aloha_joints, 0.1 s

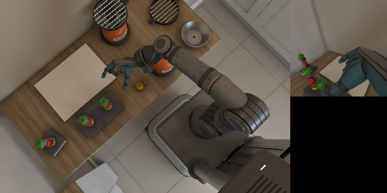R joints -5 -9 -3 123 71 57 -35, 398 196 222, -26 77 -58, 95 33 1, 48, tips 13 -2 105, 12 80 105, 5 37 62. Torso joints 529. Base. Camera 182 243 1084, 12 -11 -99, -66 -75 0
[-0.091, -0.161, -0.056, 2.145, 1.241, 0.999, -0.613, 0.60, 0.013, -0.002, 0.105, 0.012, 0.080, 0.105, 0.005, 0.037, 0.062, 0.529, 0.000, 0.000, 0.000]

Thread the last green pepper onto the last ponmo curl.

[-0.089, -0.160, -0.058, 2.139, 1.237, 1.005, -0.610, 0.59, 0.013, -0.002, 0.105, 0.012, 0.080, 0.105, 0.005, 0.037, 0.062, 0.529, 0.000, 0.000, 0.000]
